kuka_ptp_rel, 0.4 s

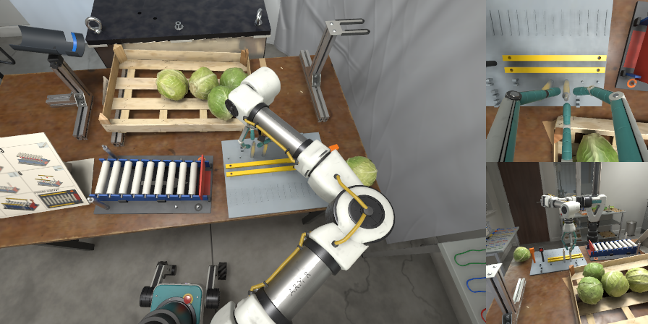R joints 112 51 -105 97 98 -86 -24, 645 -313 122, 0 0 -100, 37 93 0, 28, tips 0 -21 199, 17 10 199, -18 10 199. Torso joints 252. Base. Camera 227 -263 868, 41 -2 -91, 3 -100 3

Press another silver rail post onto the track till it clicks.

PTP_REL {A1 -0.57, A2 -0.02, A3 0.02, A4 0.08, A5 -0.41, A6 0.40, A7 0.14}
GRIP(26.9)
